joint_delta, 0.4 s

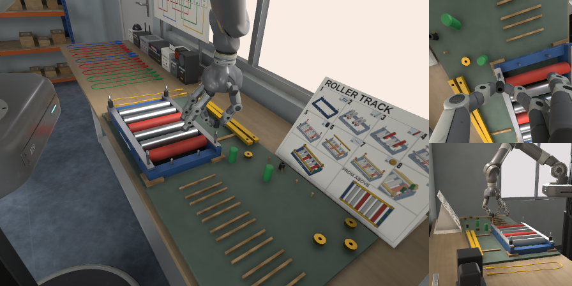R joints 9 51 48 103 -63 59 -133, 536 254 968, -3 0 -100, -100 0 3, 11, tips 0 -20 176, 30 100 175, 0 15 178, -30 95 176. Torso joints 870. Base. Camera 341 -391 1363, 24 78 -58, 97 -24 8

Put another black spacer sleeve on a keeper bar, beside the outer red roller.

R501503499500500497501489t500510496i500500500m500483493r500500500 B500500500
